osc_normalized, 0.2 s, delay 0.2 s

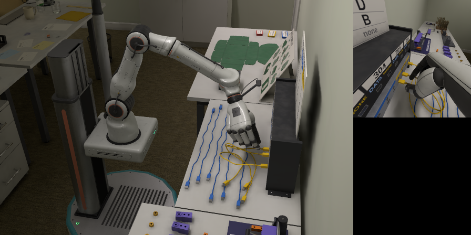R 708 -122 112, 48 0 -88, -1 -100 0, 7, tips 21 46 176, 22 86 178, 9 62 105, -14 57 93, -31 55 84. Base. Camera 720 -1508 1144, -21 81 -55, 97 23 -3

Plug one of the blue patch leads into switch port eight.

[-0.185, 0.127, 0.026, -0.050, 0.042, 0.209, 0.60, 0.000, 0.000, 0.000, 0.000, 0.000, 0.000, 0.000, 0.000, 0.000, 0.000, 0.000, 0.000, 0.000, 0.000, 0.000, 0.000, 0.000, 0.000]
